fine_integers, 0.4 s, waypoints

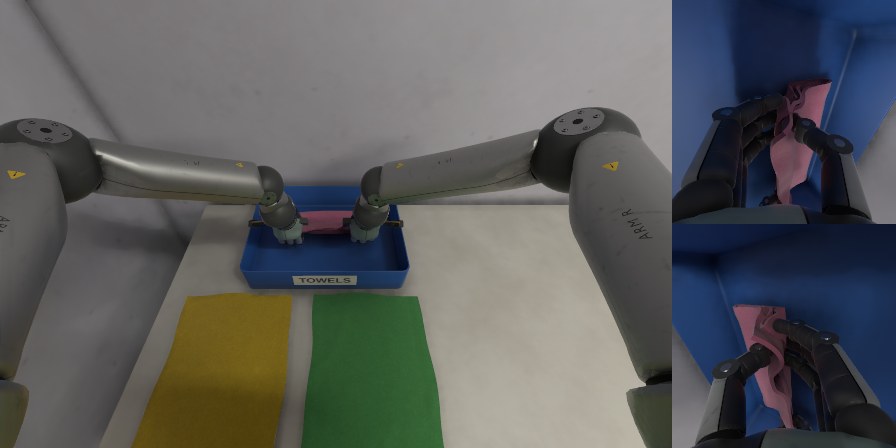R 663 -75 46, 50 0 -86, -86 0 -50, 5, tips 0 -14 144, 23 -3 145, 0 8 146, -23 0 145. L 664 125 46, 50 1 -86, 86 0 50, 8, tips 0 10 143, 23 -10 145, 0 -15 147, -23 -10 145. Base. Head 0 48. Camera 136 0 663, 67 0 -75, 0 -100 0
66320,-7489,4567,-19242,19248,-5178,483,0,-1413,14416,2303,-309,14490,0,840,14635,-2303,48,14465,66420,12499,4562,19278,19251,5276,760,0,1040,14320,2303,-961,14482,0,-1490,14656,-2303,-1017,14499,0,0,0,-16,8374

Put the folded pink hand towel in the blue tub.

64855,-7514,3692,-19087,19091,-5398,0,0,-272,13900,2303,-654,14318,0,50,14329,-2303,-144,14363,64923,12496,3772,19127,19107,5464,0,0,137,13918,2303,-723,14392,0,-779,14431,-2303,-652,14404,0,-4,0,-16,8375
